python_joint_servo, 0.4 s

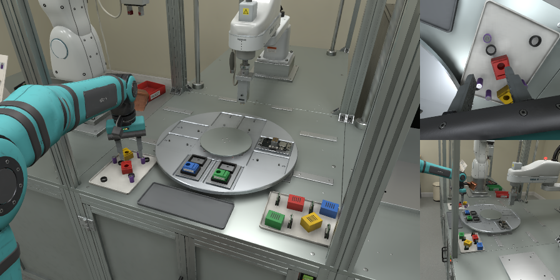R joints 4 11 95 0 73 -18, 764 -52 75, 0 -1 -100, -24 97 -1, 48. Base. Camera -47 -308 647, 84 0 -54, 0 -100 0
arm.servo_j([0.072, 0.200, 1.657, -0.006, 1.281, -0.308])
arm.gripper.move(0.048)
base.move(0.000, 0.000, 0.000)

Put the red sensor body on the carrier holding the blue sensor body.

arm.servo_j([0.038, 0.210, 1.652, 0.002, 1.276, -0.323])
